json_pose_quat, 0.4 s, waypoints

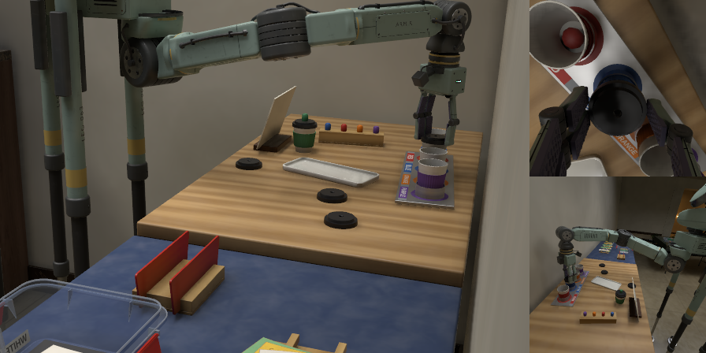R 842 100 88, 0 0 -100, 82 -57 0, 58. Base. Camera 917 -1405 445, -28 91 -30, 95 30 3
{"arm": {"position": [0.842, 0.100, 0.088], "rotation": [0.001, -0.887, -0.463, 0.000], "gripper": 0.058}, "base": [0.000, 0.000, 0.000]}

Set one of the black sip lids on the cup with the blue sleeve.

{"arm": {"position": [0.841, 0.100, 0.091], "rotation": [0.002, -0.886, -0.463, 0.001], "gripper": 0.055}}
